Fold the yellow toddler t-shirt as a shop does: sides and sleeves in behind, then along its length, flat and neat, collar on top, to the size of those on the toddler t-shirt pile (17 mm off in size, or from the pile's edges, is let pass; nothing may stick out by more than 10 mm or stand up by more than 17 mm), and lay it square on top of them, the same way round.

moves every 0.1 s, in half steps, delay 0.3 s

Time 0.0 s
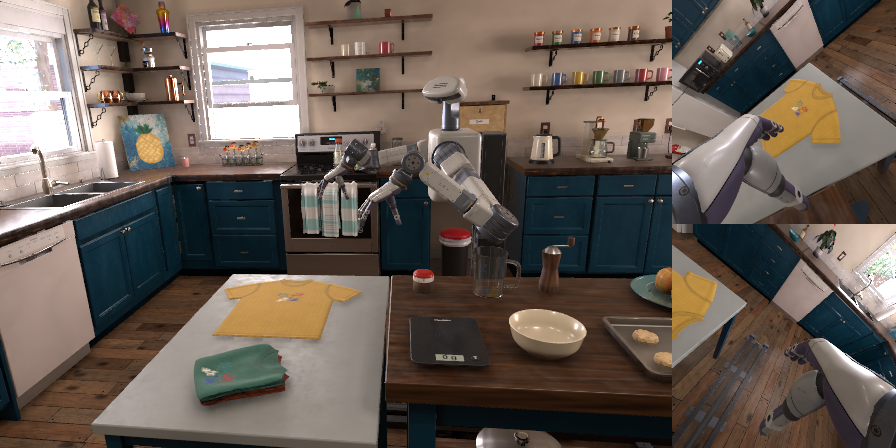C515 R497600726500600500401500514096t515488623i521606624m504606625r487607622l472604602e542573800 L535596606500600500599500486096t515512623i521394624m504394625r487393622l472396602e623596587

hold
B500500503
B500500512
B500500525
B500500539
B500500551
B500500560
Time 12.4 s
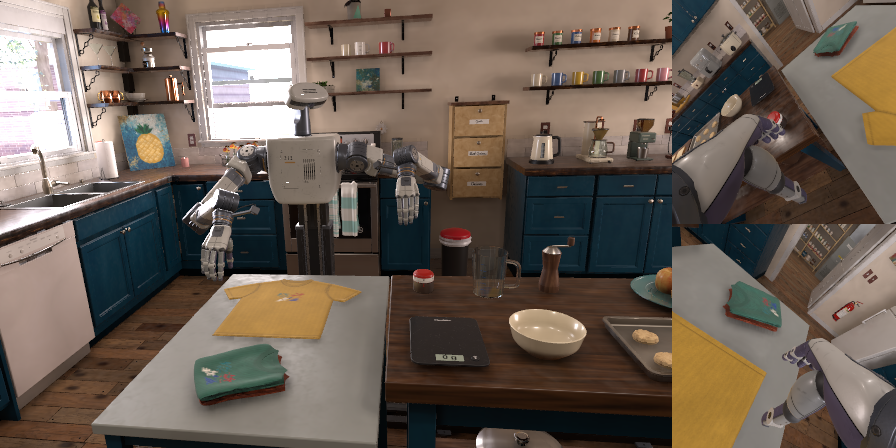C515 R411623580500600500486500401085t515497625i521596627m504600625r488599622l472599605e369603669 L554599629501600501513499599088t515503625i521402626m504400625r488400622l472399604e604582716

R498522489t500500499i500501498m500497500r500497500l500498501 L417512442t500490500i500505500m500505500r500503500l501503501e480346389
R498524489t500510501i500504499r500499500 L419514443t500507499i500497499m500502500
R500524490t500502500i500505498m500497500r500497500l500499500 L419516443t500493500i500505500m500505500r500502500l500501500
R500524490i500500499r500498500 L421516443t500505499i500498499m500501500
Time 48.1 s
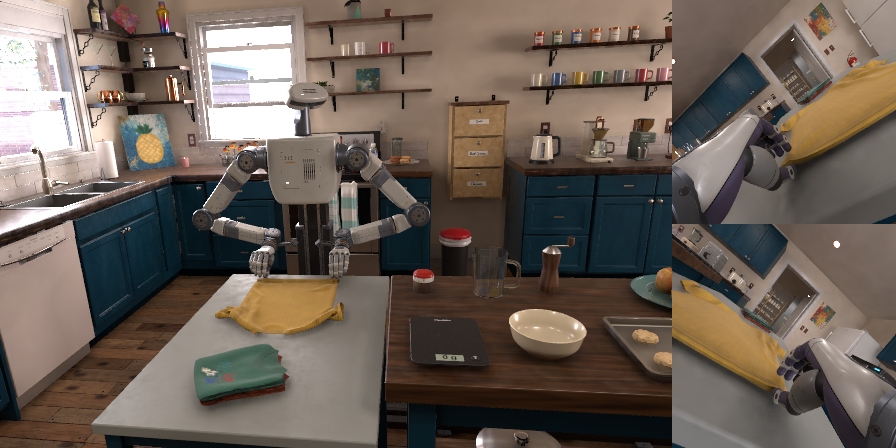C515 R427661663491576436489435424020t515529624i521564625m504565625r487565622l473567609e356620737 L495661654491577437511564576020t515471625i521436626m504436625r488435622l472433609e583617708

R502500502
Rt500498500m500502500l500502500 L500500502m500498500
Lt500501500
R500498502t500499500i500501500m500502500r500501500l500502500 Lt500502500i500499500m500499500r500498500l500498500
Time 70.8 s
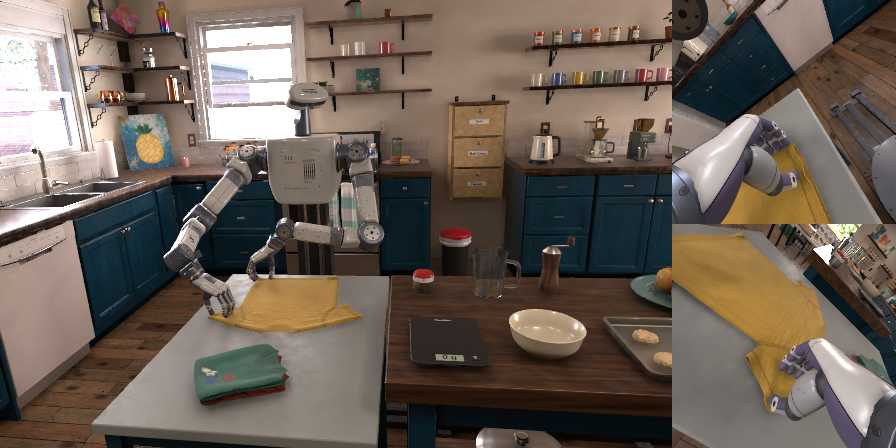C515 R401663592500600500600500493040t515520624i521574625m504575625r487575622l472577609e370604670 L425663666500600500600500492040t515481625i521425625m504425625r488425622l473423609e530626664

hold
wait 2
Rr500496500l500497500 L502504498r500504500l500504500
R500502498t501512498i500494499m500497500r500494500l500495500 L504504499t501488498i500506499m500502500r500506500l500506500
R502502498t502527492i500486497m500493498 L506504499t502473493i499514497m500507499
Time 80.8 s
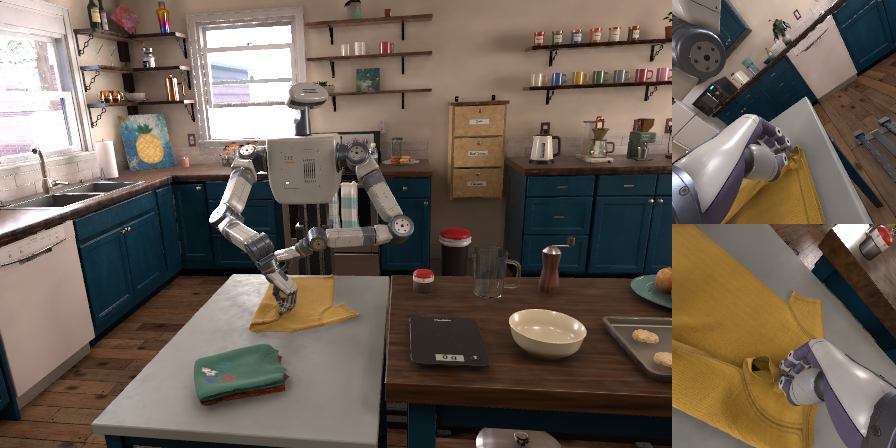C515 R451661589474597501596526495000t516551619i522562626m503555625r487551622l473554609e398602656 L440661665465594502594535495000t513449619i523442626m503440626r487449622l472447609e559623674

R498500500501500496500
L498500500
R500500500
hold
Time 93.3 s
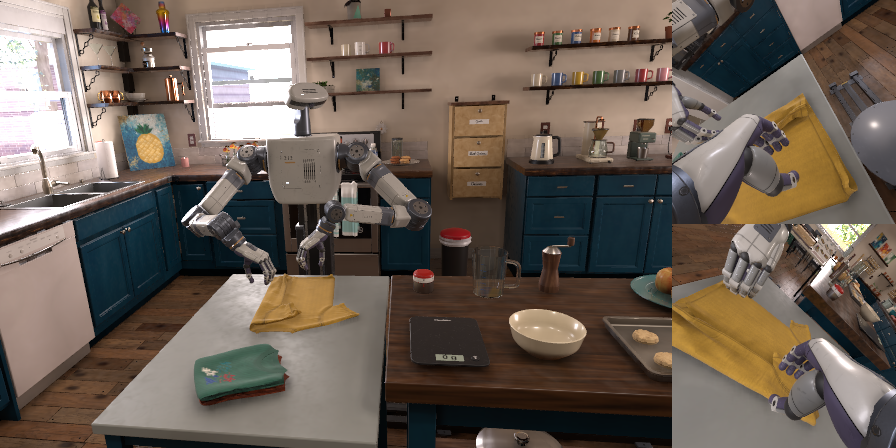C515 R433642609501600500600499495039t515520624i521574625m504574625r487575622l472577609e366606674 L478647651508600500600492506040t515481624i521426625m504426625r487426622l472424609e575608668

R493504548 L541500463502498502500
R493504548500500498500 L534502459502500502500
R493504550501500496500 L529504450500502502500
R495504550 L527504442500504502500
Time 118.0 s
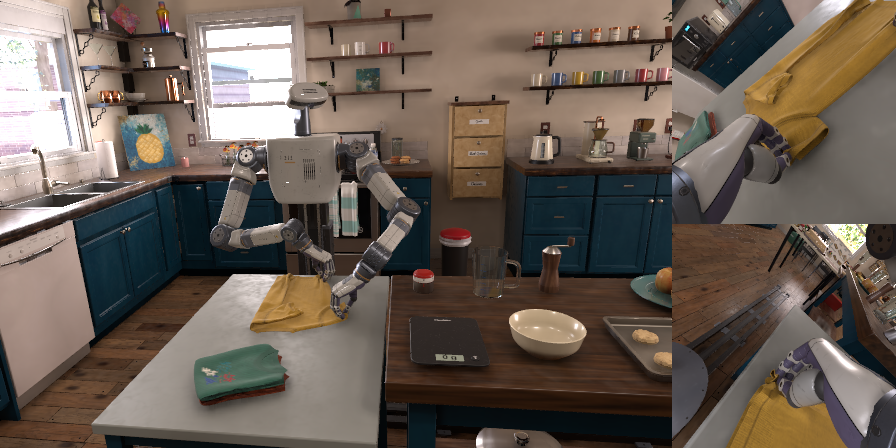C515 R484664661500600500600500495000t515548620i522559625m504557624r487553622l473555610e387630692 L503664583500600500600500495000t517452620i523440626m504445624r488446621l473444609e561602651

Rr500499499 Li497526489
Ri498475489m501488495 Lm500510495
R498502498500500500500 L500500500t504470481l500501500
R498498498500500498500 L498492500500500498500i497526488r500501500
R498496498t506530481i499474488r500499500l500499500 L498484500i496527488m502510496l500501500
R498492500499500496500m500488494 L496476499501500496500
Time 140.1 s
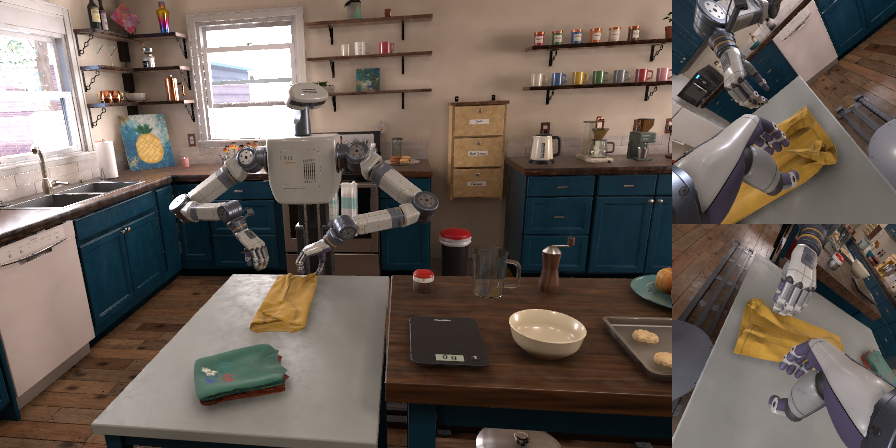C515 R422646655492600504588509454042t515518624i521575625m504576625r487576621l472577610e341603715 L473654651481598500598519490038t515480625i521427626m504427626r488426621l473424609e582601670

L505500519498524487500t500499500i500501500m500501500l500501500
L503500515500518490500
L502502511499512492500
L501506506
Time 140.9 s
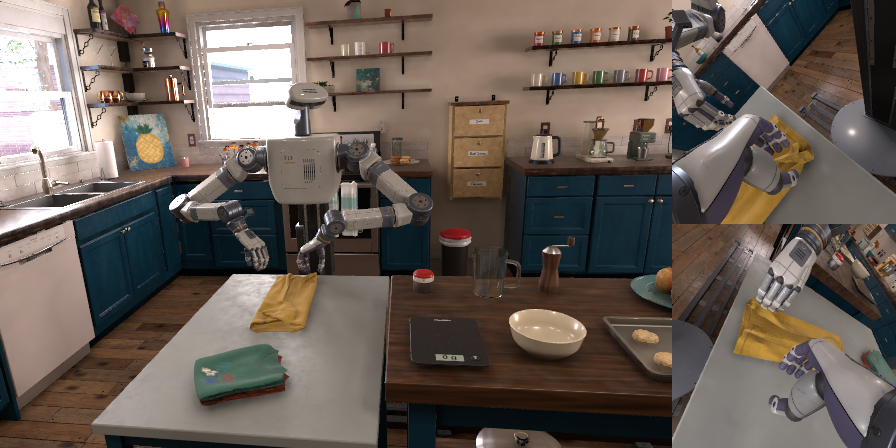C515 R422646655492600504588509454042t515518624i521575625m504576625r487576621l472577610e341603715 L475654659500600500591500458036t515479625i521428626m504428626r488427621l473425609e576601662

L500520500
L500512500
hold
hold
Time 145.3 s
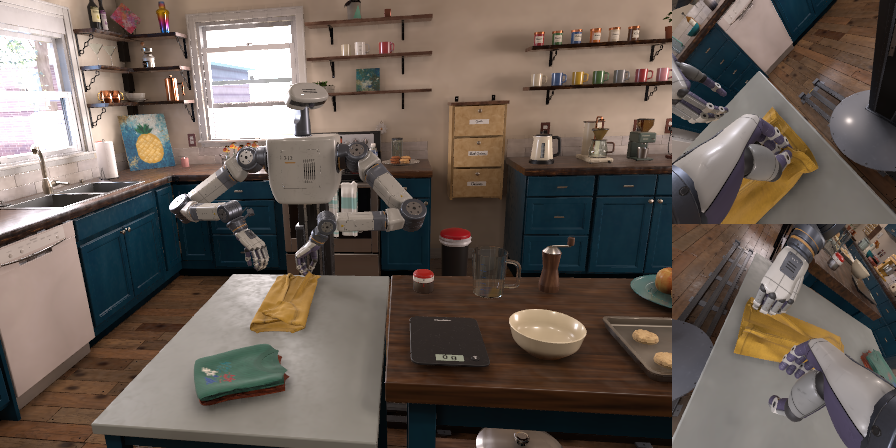C515 R422646655492600504588509454042t515518624i521575625m504576625r487576621l472577610e341603715 L471658661512599496595488471000t519450619i521439626m504447624r488449622l472447610e570606661

L487504504496488487500m501508496
L485508503497488485500
L487510502499486486500
L487510502499486486500
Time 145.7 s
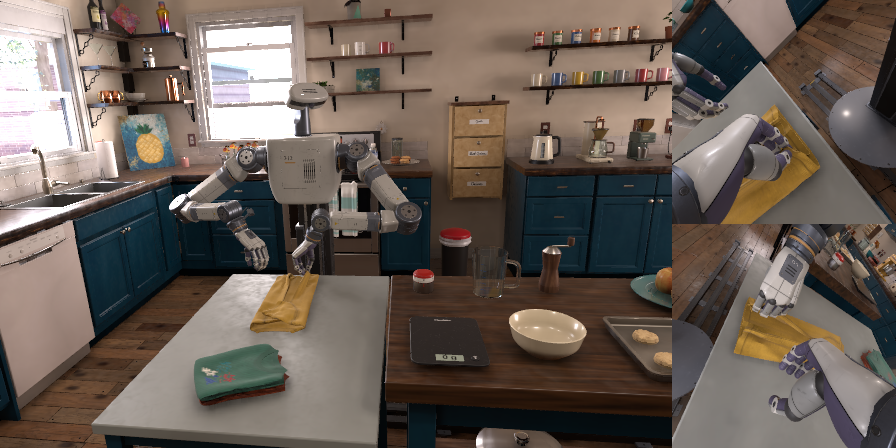C515 R422646655492600504588509454042t515518624i521575625m504576625r487576621l472577610e341603715 L470658661519598496596481478000t518449620i521438627m503447624r488449622l472447610e565608659

L487510502498488487500
L487508504496488487500
L489508502498490489500
L491506503499492492500
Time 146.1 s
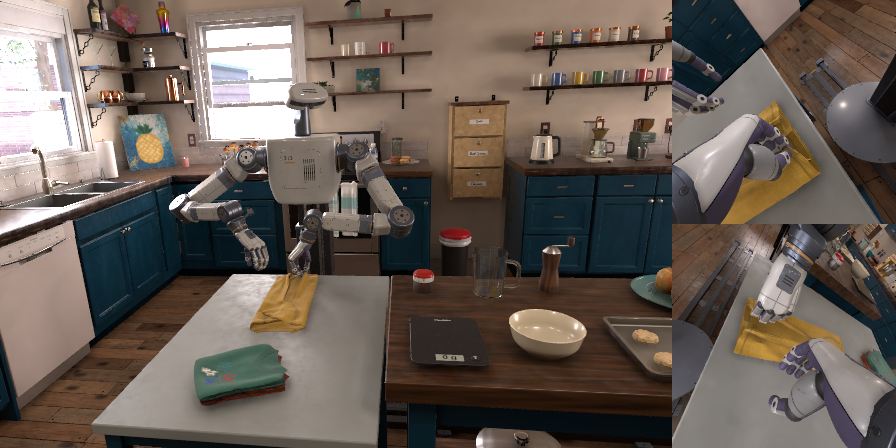C515 R422646655492600504588509454042t515518624i521575625m504576625r487576621l472577610e341603715 L467660662530595497595470488000t518449620i521438627m503447624r488450622l472447610e558611657

L496506501499496494500
L498502500499498496500
hold
L500500500
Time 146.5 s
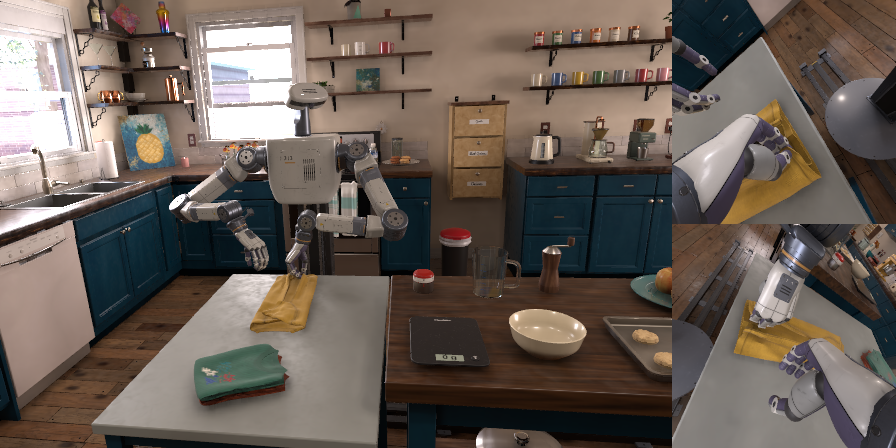C515 R422646655492600504588509454042t515518624i521575625m504576625r487576621l472577610e341603715 L465661663536593498593464495000t518449620i521439627m503447624r488450622l472447610e552613656

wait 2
Lt501481489i499524490m501505497r500498500l500499500
L498498500502500502500t498502500i500511496m501497500r500492500l500495500
L498498500501500504500t496516504i498501498m500492501l500491500
L498496500t494519505i496500499m500491502r500491500l500493500
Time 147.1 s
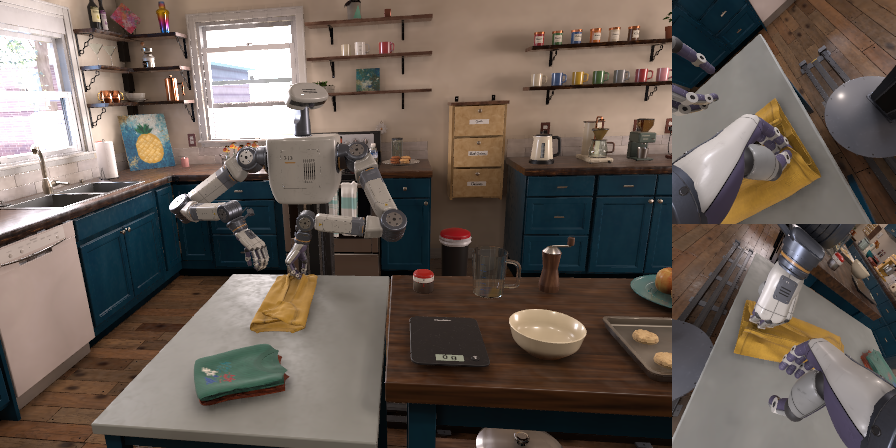C515 R422646655492600504588509454042t515518624i521575625m504576625r487576621l472577610e341603715 L466661663537593498593463495000t518449620i521439627m503447624r488450622l472447610e551614656

L500496502499500504500t495523504i497495499m500489501r500491500l500492500
L498496500499500506500t498512501i499494500m500493500l500493500
L498496500501500508500t500507500i500493500m500494500r500493500l501492500
L498496500501500508500t501503500i501495500m500496500r500495500l500493500
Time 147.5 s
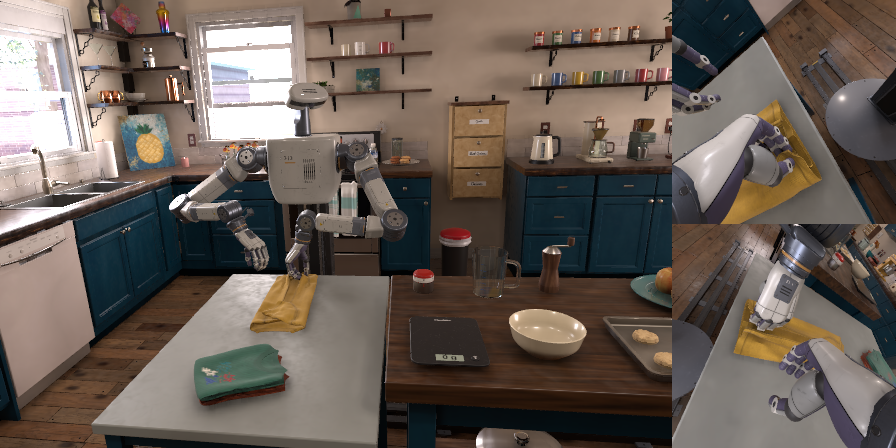C515 R422646655492600504588509454042t515518624i521575625m504576625r487576621l472577610e341603715 L465661663535593498593465495010t516465624i521440625m504439625r488440621l472439610e552614656

L498492502501500508500i501496500r500496500
L496490499500500512500t500503500i500497500m500497500r500496500l500496500
L496486499501500514500t500502500
L496486499501500516500t500503500i500497500m500497500r500497500l500497500
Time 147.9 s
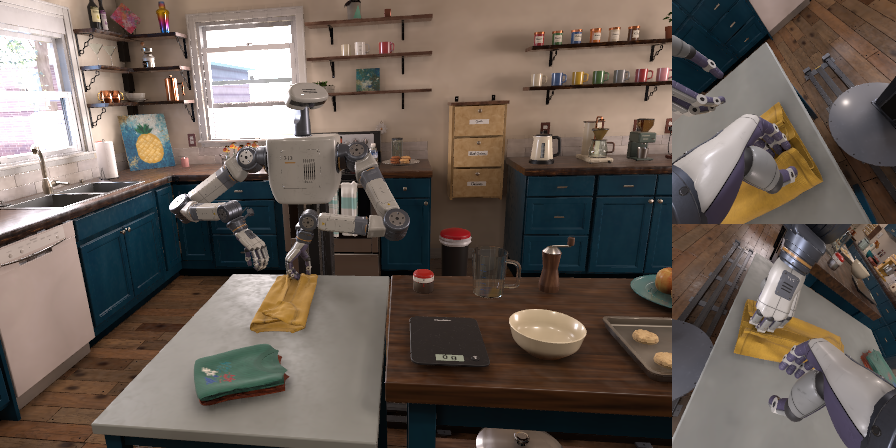C515 R422646655492600504588509454042t515518624i521575625m504576625r487576621l472577610e341603715 L465660663531595498595469495028t515475624i521432625m504431625r488432621l472430610e554613657

L496486501501500514500t500502500
L498488502500500512500m500499500
hold
hold
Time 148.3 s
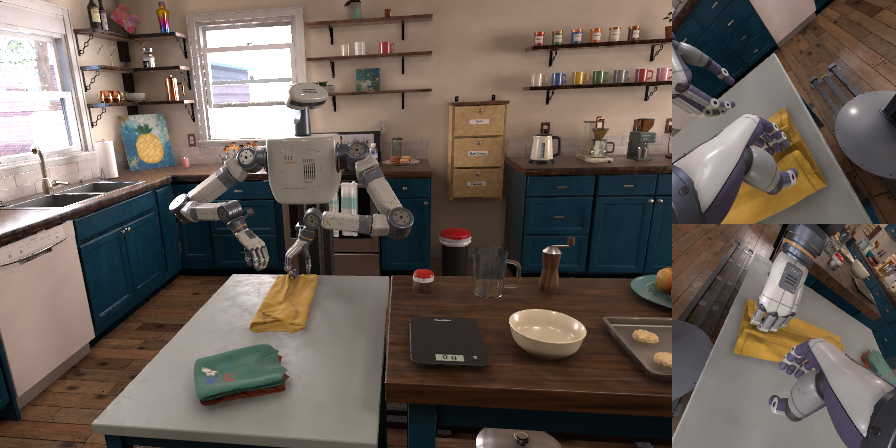C515 R422646655492600504588509454042t515518624i521575625m504576625r487576621l472577610e341603715 L463657663521598499598479495034t515478624i521429625m504428625r488428622l472426610e557613658

hold
R500494498 L500496498e501490496
R500482498e504486503 L500482500e501478496
R500464500e502468502 L500464500e500462498
R500454502e502456502 L500454500e500454500
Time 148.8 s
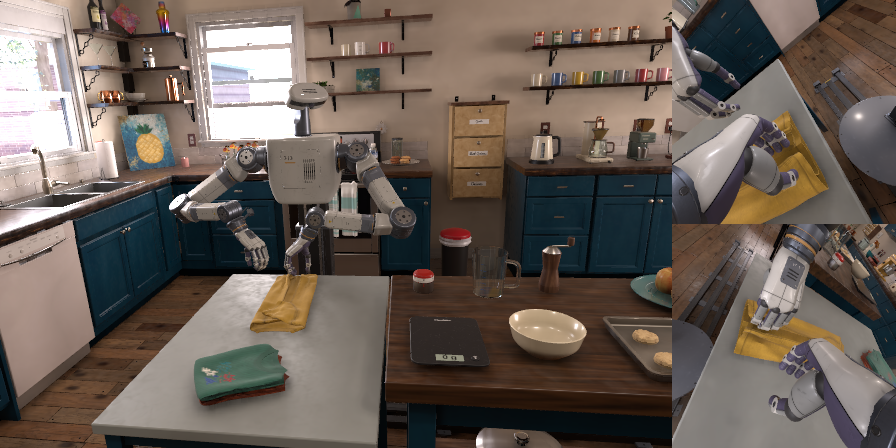C515 R422646655492600504588509454042t515518624i521575625m504576625r487576621l472577610e341603715 L463656663517599499598483495036t515478624i521428625m504428625r488427622l472426610e560613660

R500456500e500454502 L500456500e500454500
R500470500e500468502 L500468500e500466500
hold
hold
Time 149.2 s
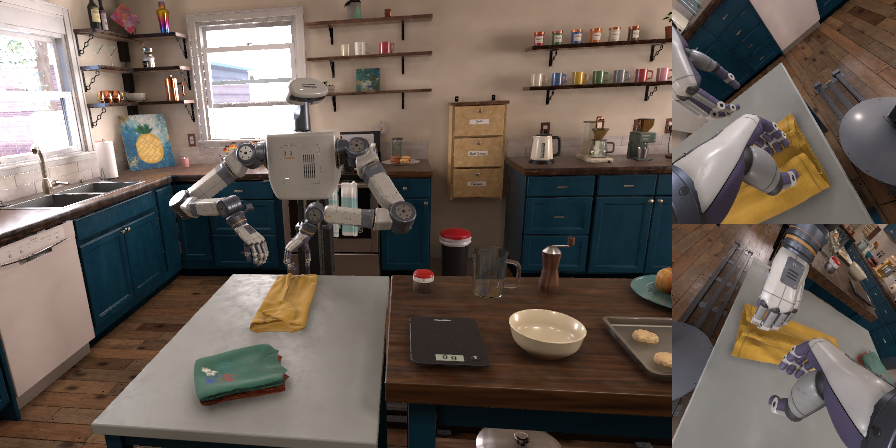C515 R422641655492600504588509454042t515518624i521575625m504576625r487576621l472577610e342598715 L463651663517599499598483495036t515478624i521428625m504428625r488427622l472426610e560606659

hold
hold
R504500503498504498500t500498500i500503500m500502500r500502500l500503500 L504500501499496504500t500503500i500498500m500498500r500498500l500497500
R507502507497506495500t500495500i500505500m500504500r500504500l500505500 L508500503499490506500t500505500i500495500m500495500r500495500l500495500
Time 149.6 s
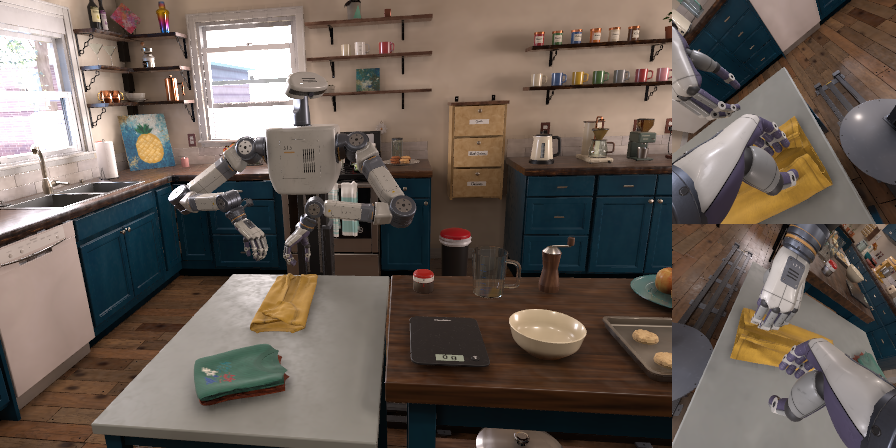C515 R422636655492600504588509454042t515518624i521575625m504576625r487576621l472577610e342594715 L463646663517599499598483495036t515478624i521428625m504428625r488427622l472426610e560602659

R510506512495510493500 L511502504499486508500
R512508514495512493500t500495500i500505500m500505500r500505500l500505500 L511500506498484512500t500505500i500495500m500495500r500495500l500495499
R513510517496512491500 L515502505499480514500t500504500i500496500m500496500r500496500
R515508517496514489500t500495500i500505500m500505500r500505500l500504500 L517502507499478516500t500505500i500495500m500495500r500495500l500495500
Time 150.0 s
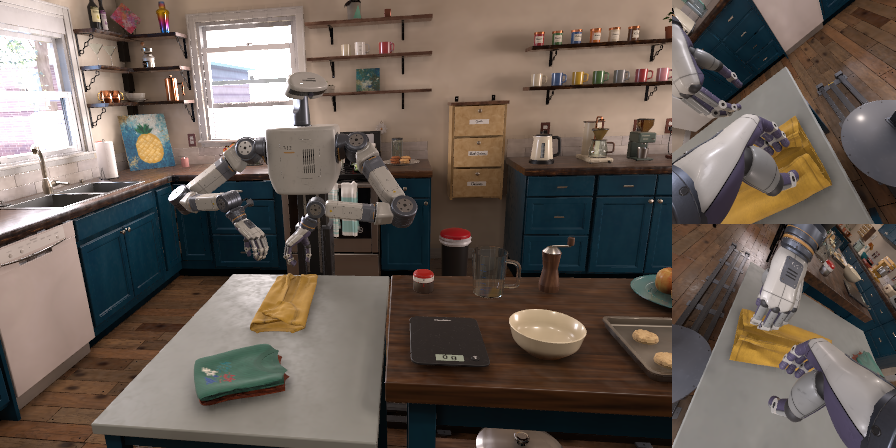C515 R422636655494600504587507452046t515517624i521577625m504577625r487578621l472580610e342594717 L464646663515599499599485498040t515481624i521426625m504426625r488425622l472423610e562602661

R517510519494516487500 L519502506497476516500t500504500m500496500r500496500
R518510522492518486500t501495500i500505500m500504500r500505500l501504500 L521502510497474518500t500505500i500495500m500496500r500495500l501495500
R518512524492518486500 L521504510497472518500t501504500m500496500l501498500
R520512526493518484500t500495500i500504500m500504500r500504500 L523506508498470520500t501505500i500495500m500495500r500495500l500496500
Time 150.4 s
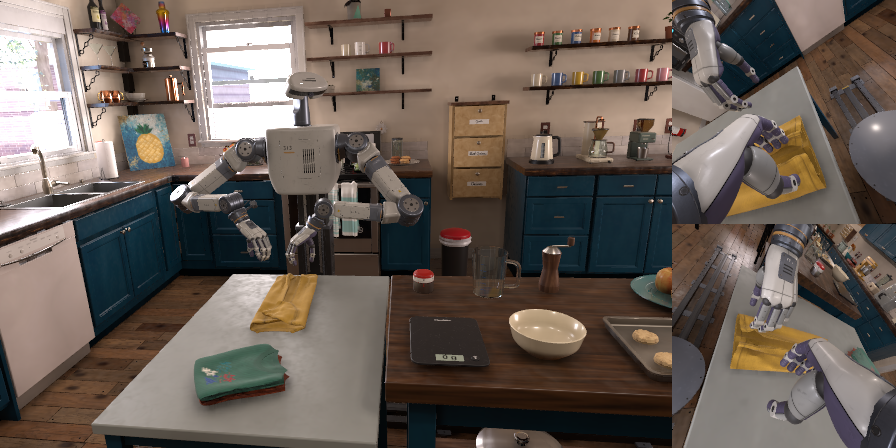C515 R425638658499600501584501446055t514512624i521582625m504582625r487582621l472585610e341594722 L465647664508600500599492509050t515485624i521421625m504421625r487420622l472418609e569603667

R520514524493518484500t500497500l500503499 L523504508498470520500t500504500l500499500
R522516524491520484500t500495500i500504500m500505500r500504500l500504499 L523504508496470522500t500505500i500495500m500496500r500495500l500498500
R522516524491520484500t500497500 L522504512496470522500t500504500m500496500l500496499
R522516526491520484500t500496500i500505500m500505500r500505500l500504499 L522506512496470522500t500505500i500495500m500495500r500495500l500494498
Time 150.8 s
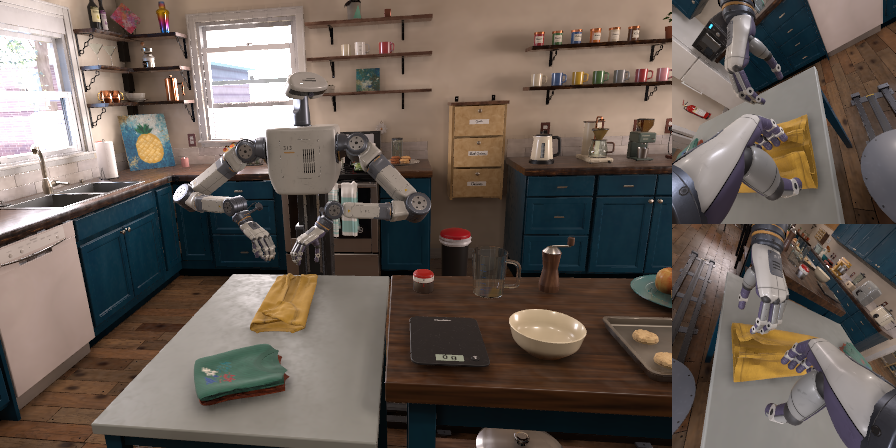C515 R429640662510599495575489435066t515506624i521587625m504587625r487588621l473589609e342595731 L469647665494600498596506529062t515491624i521415625m504415625r487414622l473412609e578603679

R520518524491520484500t500497500 L520508512496470520500t500504500m500496500
R520518524491520484500t500495500i500505500m500504500r500505500l500504498 L518508511494472519500t500505500i500495500m500495500r500495500l500495498
R518518522490518486500i500503500 L518506511494474519500t500504500
R518518522490516486500t500495500i500504500m500505500r500504500l500504498 L518508511494476519500t500505500i500495500m500495500r500495500l500496498
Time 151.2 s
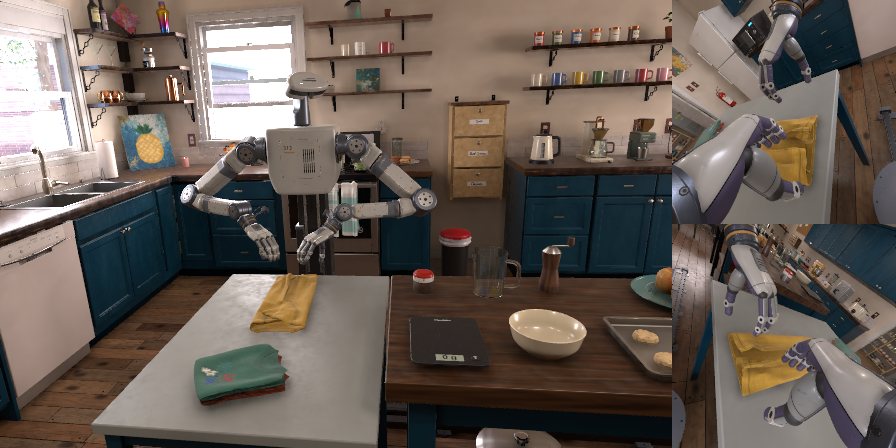C515 R433643666518598488566479428074t515502624i521591625m504591625r487592621l473592608e346598744 L473648667482598495587518546071t515496624i521410625m504410625r487410622l472409608e586601694

R517520519490516486500t500497500l500502499 L515508509494478519500t500504500
R515520517490516486500t500496500i500504500m500505500r501504500l500503499 L511508508495480517500t500505500i500495500m500495500r500495500l500496498
R514520515490514488500 L507508507493484517500
R510522512492510490500t500498500i500502500r500503500l500502499 L506510509491486515500t500503500m500497500r500497500
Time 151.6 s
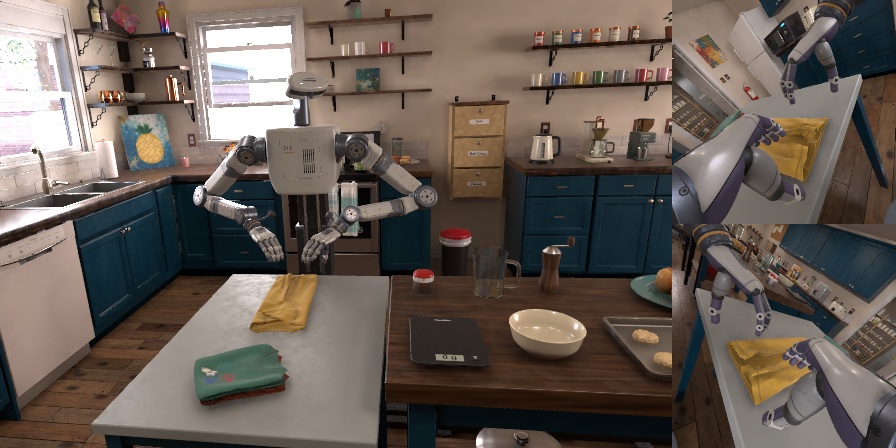C515 R437646670526594479553468422084t515497624i521596625m504596625r487597622l473597606e355601759 L476649669470595487574531560082t515502624i521405625m504405625r487404622l472403606e589601711

R508524510490508490500 L503514509492490513500t500501500i500499500
R509526508490508490500t500499500i500501500m500501500 L501518508492490511500t500501500r500499500l500498499
R509530508489508492500 L497524508492492511500
R509532508489508492500r500501500l499503499 L496530509490492510500i500499500m500499500r500499500
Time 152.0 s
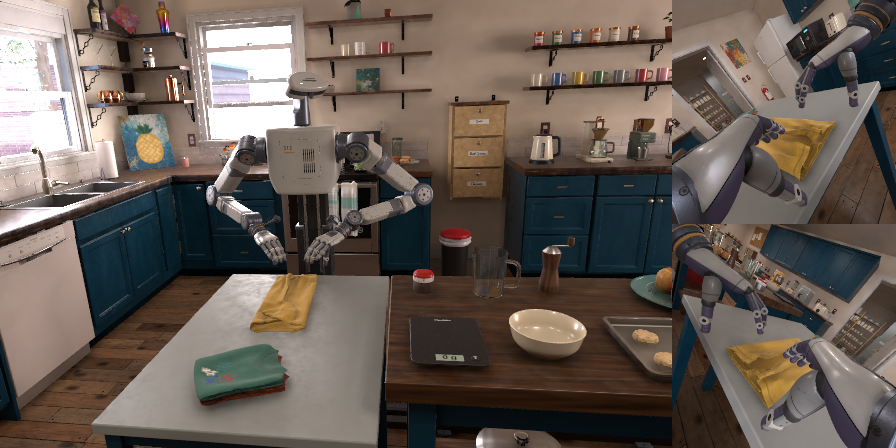C515 R441650673532590470542458419093t515493624i521601625m504601625r488601622l472600604e365602771 L478650670461590480561542567093t515507624i521399625m504400625r487399622l472400605e587601728

R506536509487508492500 L494536509490492510500
R507536507487508492500m500501500 L494538509490492510500t500501500
R505534505489508494500 L492538509490492510500
R506530503491506494500t500499500i500501500r500501500 L493534507492494509500m500499500r500499500l500499500e397506573
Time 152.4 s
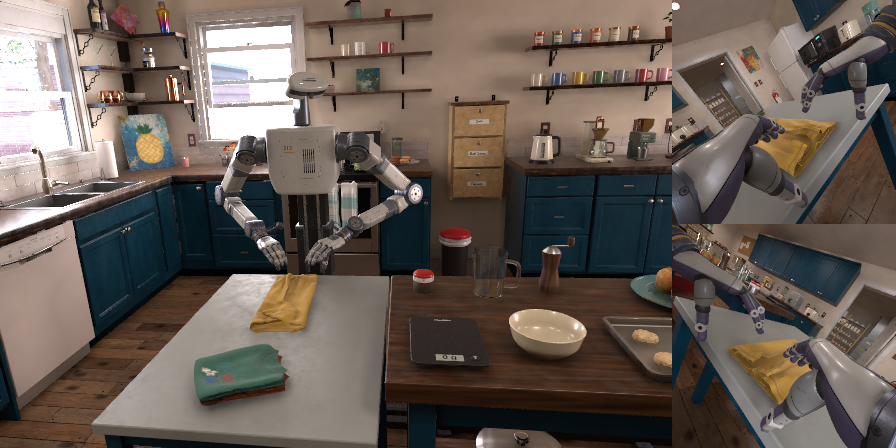C515 R443656675536585461534449421096t515491624i521602625m504602625r487602622l473600605e373603777 L478655672455584471552551568095t515508624i521398625m504399625r487398622l472398604e578603745

R504524503491504494500l500501500 L495528505493496507500e418504550
R504520503492504497500 L497522504495496505500e442504530
L498512502e467502516
R502504502
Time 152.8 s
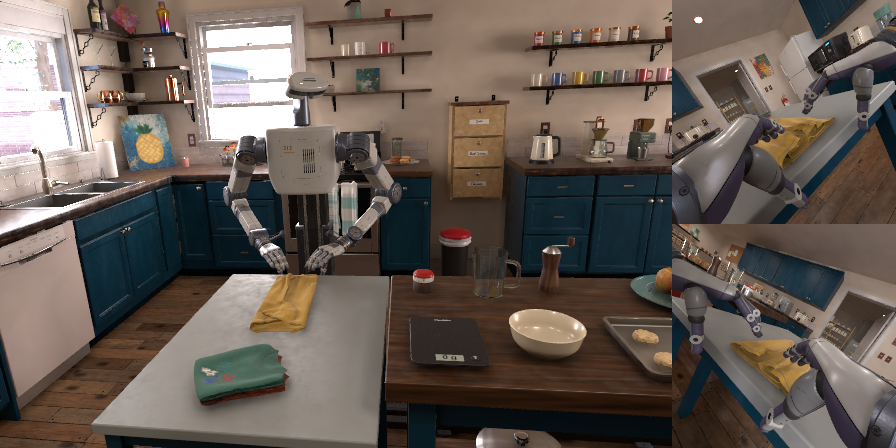C515 R444662676538579452527441424096t515491624i521603625m504603625r487603622l472602604e381604781 L476662673451579463545559567096t515509624i521397625m504398625r487397622l472398604e558605764

L500500500
hold
L500500500
R500502500 L500502500
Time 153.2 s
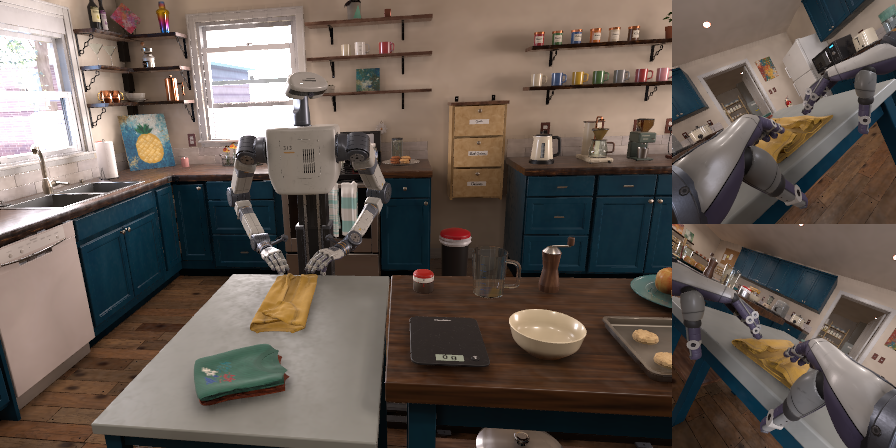C515 R445665676538577449525438425096t515491624i521603625m504603625r487604622l472601604e384605781 L476665674450577461542562566096t515509624i521397625m504397625r487396622l473399604e550605768

R500506500 L500504500
R500510498 L500510500
R500514498 L500514500
R500516498 L500518500
R500518500 L500518498
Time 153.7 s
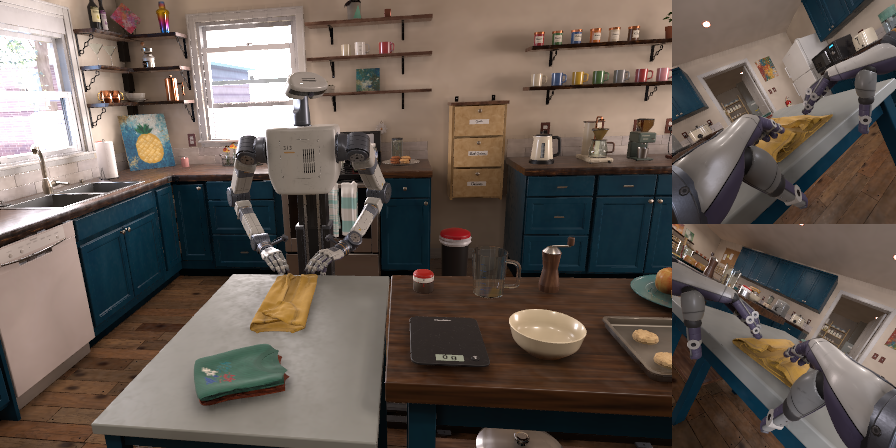C515 R445665676538577449525438425096t515491624i521603625m504603625r487604622l472601604e384605781 L476665674450577461543562566096t515509624i521397625m504397625r487396622l473399604e550605768

R500518500 L498518498
R500518500 L500518498
R500516500 L500516500
R500514498 L500512500
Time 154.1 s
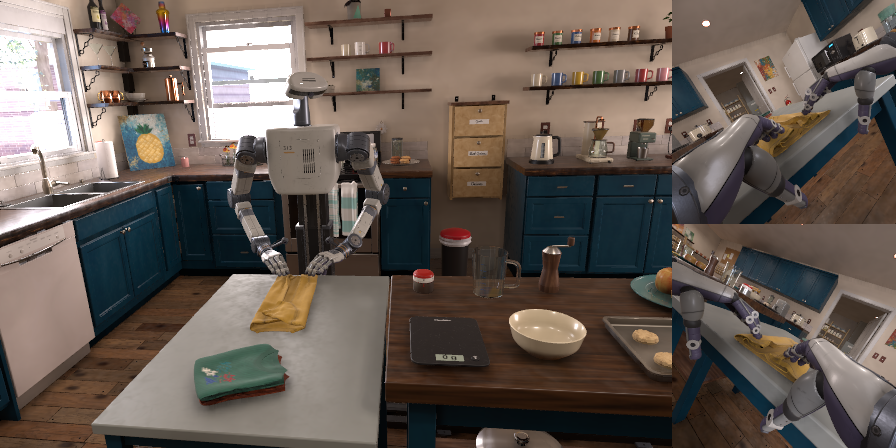C515 R445668676538577449525438425096t515491624i521603625m504603625r487604622l472601604e385607780 L476668674450577461542562566096t515509624i521397625m504397625r487396622l473399604e547606768

R500510500 L500508502
R499504504 L501504504
R500500510m500500501 L500504510m501500500
R499500514 L499502514
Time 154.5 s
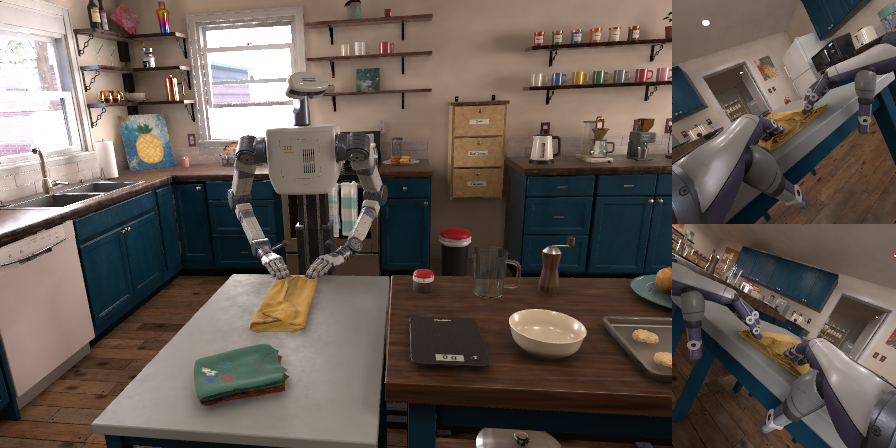C515 R445671676538577449525438425096t515491624i521603625m504603625r487604622l472601604e385608779 L476671673450577461542562566096t515509624i521397625m504397625r487396622l473399604e545607767

R501500518 L501502518
R500500520 L500500520
R502500521 L502500523m500502500e502488513
R500500520 L502500523i499500500r501501500e506488511
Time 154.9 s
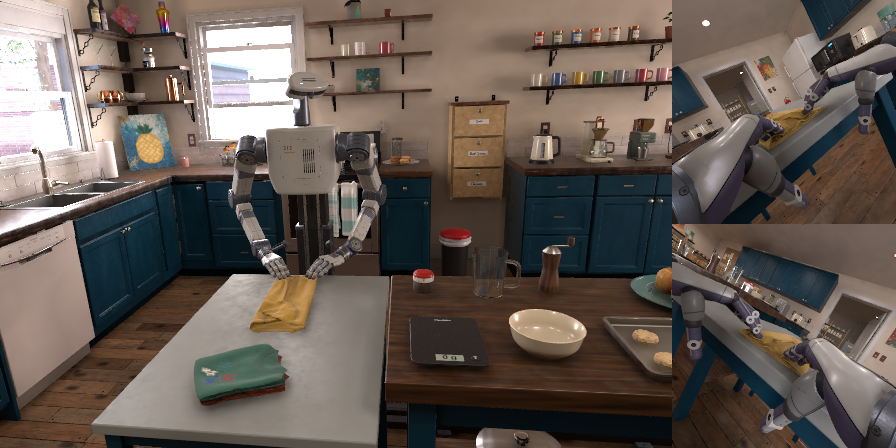C515 R445672677538577449525438425096t515491624i521603625m504604625r487604622l472601604e386607780 L476672675450577461542562566096t515509624i521397625m504396625r487396622l473399604e544607769

R502502523m501498500 L502502523e506488509
R502502525 L500500522m500502501e504486511
R502500525 L500500524e504486511
R500500522 L500500522e504488509
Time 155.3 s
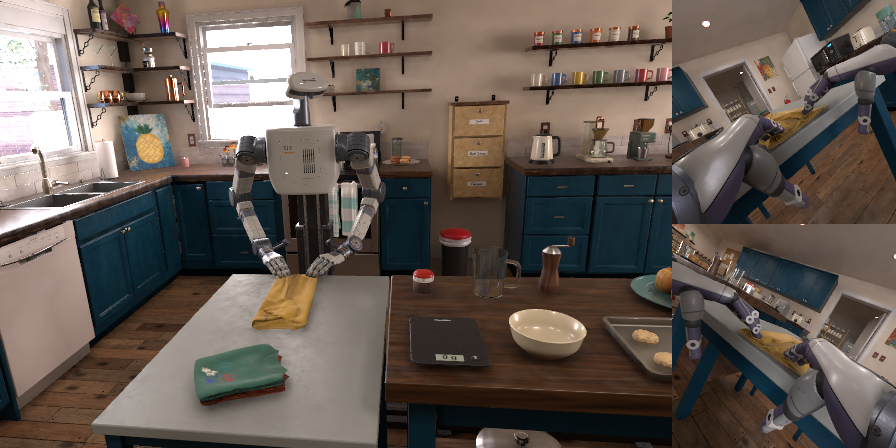C515 R445672681538577449525438425096t515491624i521603625m504604626r487604622l472601604e386605783 L476672679450577461542562566096t515509624i521397625m504396625r487396622l473399604e544604771

R500500520 L500502520r499500500e504490509
R501500518 L501502518m500502500e505492507
R501500516m499499500 L501502516e505492505
R502500513 L500500512m500503500e508494501
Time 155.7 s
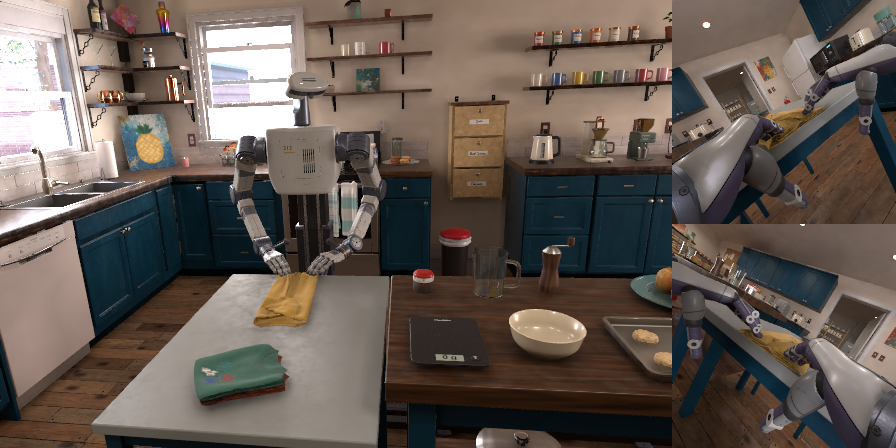C515 R445672686538577449525438425096t515491624i521603625m505603625r487604622l472601604e387603785 L476672684450577461542562566096t515509624i521397625m504396626r488396622l473399604e545602773

R501502508 L501502508e506496499
hold
hold
hold
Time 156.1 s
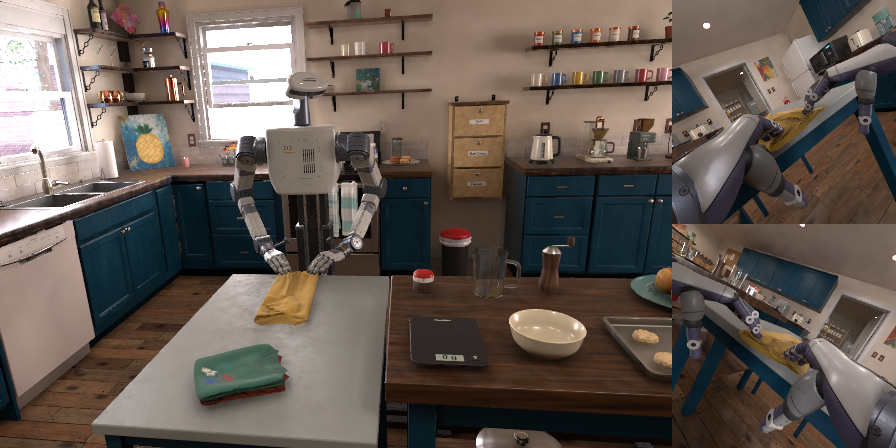C515 R445672689538577449525438425096t515491624i521603625m504603625r487604622l472601604e387601787 L477672687450577461542562566096t515509624i521396625m504396625r487396622l473399604e546600775

L500500500
Rm500498500
Ri499499500
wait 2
Lm500503501
R500500502 L500502502
R501500506m501499500 L499502506
R500500510i501500500 L500500510e508496501
R500500510 L500500512e512496500
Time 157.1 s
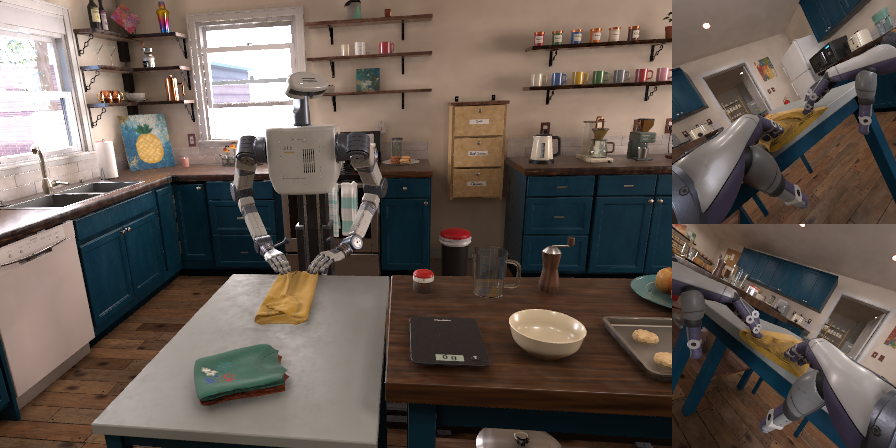C515 R445672690538577449525438425096t515491624i521603625m504603625r487604622l472601604e387601787 L477672687450577461542562566096t515509624i521397625m504396625r487396622l473399604e546600774

R501498508t500501501i500499501m500498500r500499500l500501500 L500498510t500499500i500501500m501505500r500501500l499499500
R501492504 L499492504
R500486500i500498500r500498500l500499500 L500486500t500499500i500502500m500503499r500502500
R499482496 L499482496
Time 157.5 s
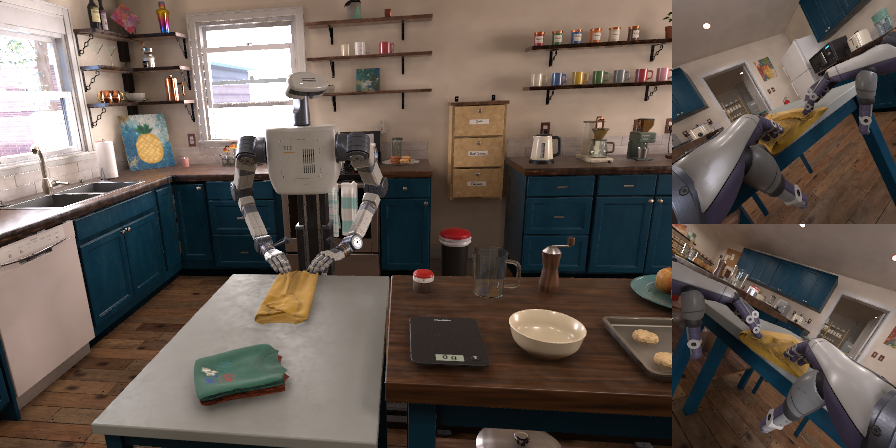C515 R445672691538577449525438425096t515491624i521603625m505603625r487604622l472601604e387600788 L477672689450577461542562566096t515509624i521397625m504397626r487396622l473399604e547599775

R499484494t500502501i500499500m500499500r500493500l500496502 L497484493t500498500i501502500m499500500r500503500l501502501
R503488486t500509502i500496501m500497500l500496502 L494488487
R504494480t500503501i500498501m500499501r500496500l500497502 L489492482t500497501i500502501m500502501r500508500l501505502
R508496469t500512502i500492501m500496500r500498500l500498501 L483496472t500498500i500502500m500501500r500502500l500501501
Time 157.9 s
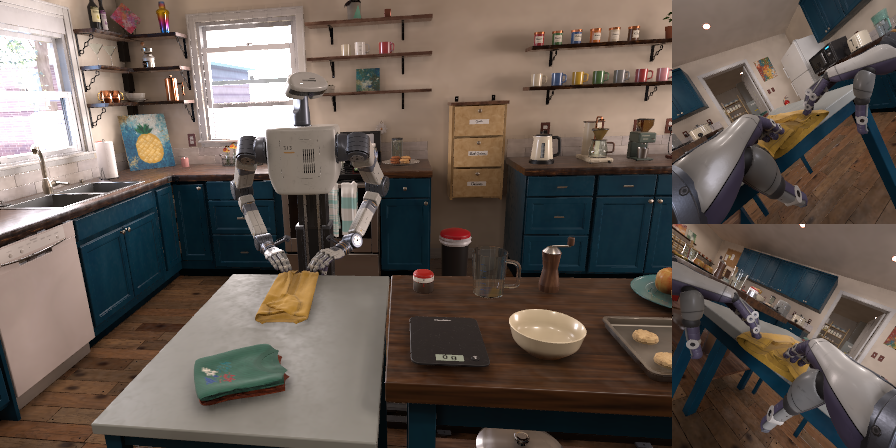C515 R445670692538577449525439425094t515492624i521601625m504601625r487602622l472600604e387598789 L477670689450577461543562566093t515508624i520399625m504401625r487398621l472398604e549598775

R511496463t500499499i500498499r500501500l500501500 L477496467t500497501r500505500l500504502
R513496460i500499499 L474498465t500489502i500506501m500502500
R513498464t500496498i500501499m500498500r500499500l500499500 L475498467t500498500i500501500m500501500
R510498469t500501500i500498500m500498500r500494500l501494502 L478498474t500487501i500507501m500504500r500502500l500502501
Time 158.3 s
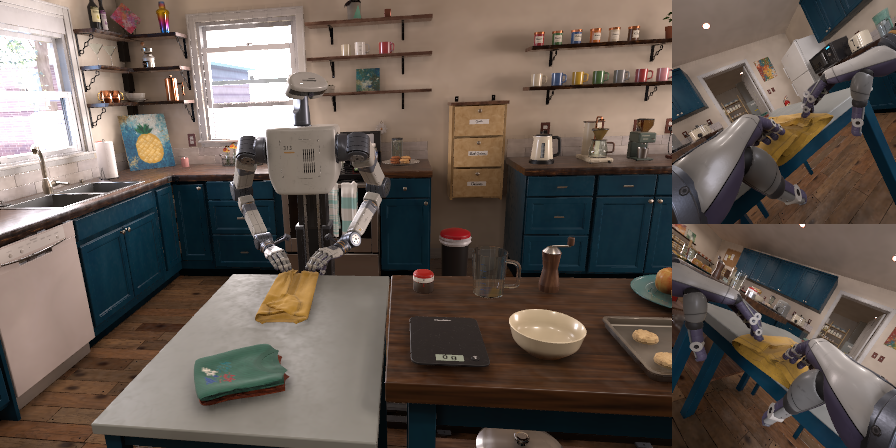C515 R446668688538577449525439425085t515499626i521597626m504599626r487596622l472597606e387600788 L475668686450577461542562566089t515505625i521401626m504402626r487404621l473403606e549600774

R506498477t501511501i500493501m500495500r500493500l500494502 L485498481t501475499i500513501m500507500
Rt500501500i499500500m500499500r500501500l500501500 Lt500502500i500500499m500501500r500502500l500501501
R501500496t500498499i500502500 Lt500512498i500495499m500499500r500498500l500498499
hold
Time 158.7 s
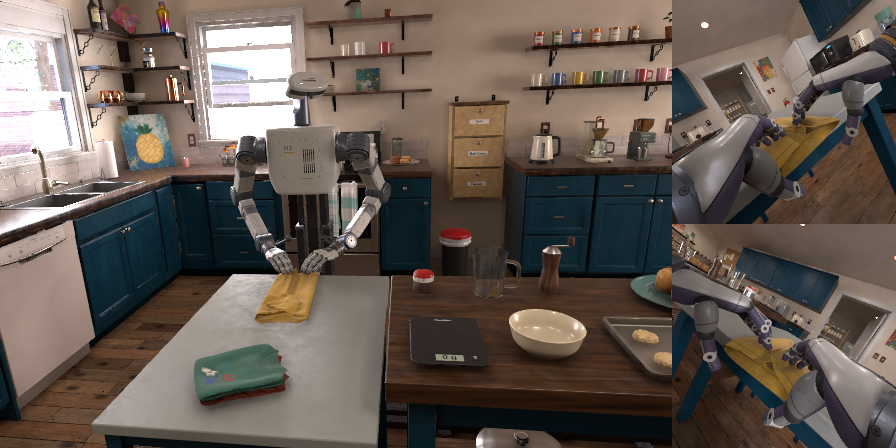C515 R448667681538577449525439425082t515498625i521595625m504595625r487595622l472595607e388605784 L470667680450577461542562566078t515498626i521406626m504403625r487406621l472405607e549605769

hold
L500500498
hold
hold
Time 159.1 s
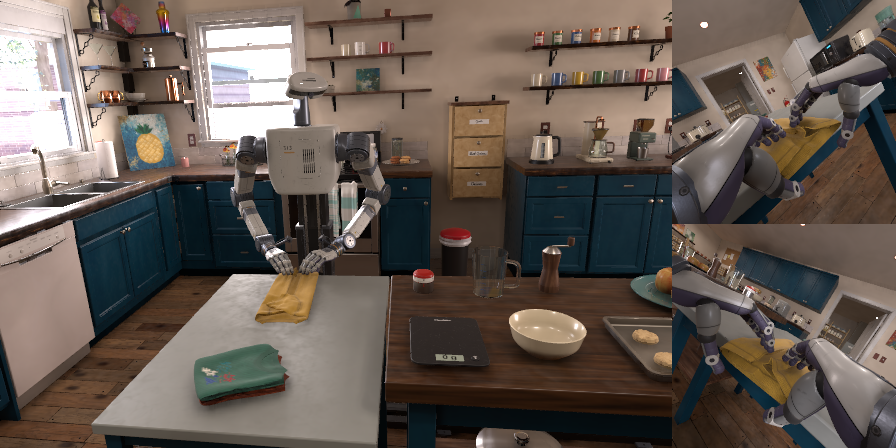C515 R449667679538577449525438425080t515500625i521595626m504594625r487595622l472596607e388606783 L469667678450577461543562566078t515499625i521406626m504405625r487406622l472405607e549606768

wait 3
R501500496t500501500i500499500r500499500 L499500496t500499500m500501500
R502498490t500502500i500501500r500496500l500497501 L497500491t500498500m500501500r500501500l500501501
R503498486t500501500i500499500m500499500r500499500l500499500 L496500487t500499500i500501500
R503496484t500501500i500501500r500497500l500498501 L495498485t500498500i499500500
